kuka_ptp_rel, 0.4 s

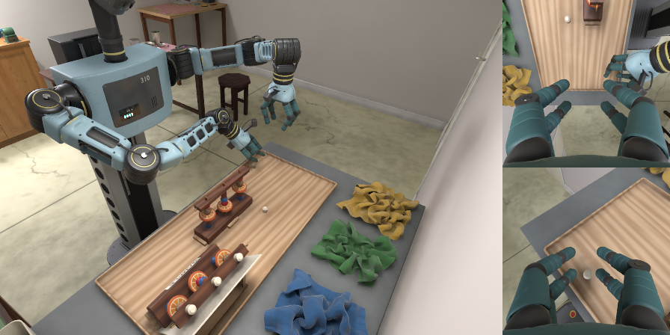R joints 61 -13 -87 82 30 -66 138, 405 272 73, 43 50 -75, 76 -65 0, 29, tips 19 -22 131, 19 23 131, -19 22 131, -19 -22 131. L joints 100 48 -80 90 97 -107 43, 503 242 262, 0 0 -100, -100 1 0, 46, tips 19 31 131, 19 -31 131, -19 -31 131, -19 31 131. Torso joints 663. Base. Camera 910 -486 736, -45 64 -63, 81 59 2

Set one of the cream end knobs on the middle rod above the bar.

R: PTP_REL {A1 0.01, A2 0.40, A3 0.10, A4 0.39, A5 0.06, A6 -0.05, A7 -0.11}
R: GRIP(29.5)
L: PTP_REL {A1 0.01, A2 -0.33, A3 0.04, A4 -0.10, A5 0.02, A6 -0.02, A7 0.24}
L: GRIP(46.2)
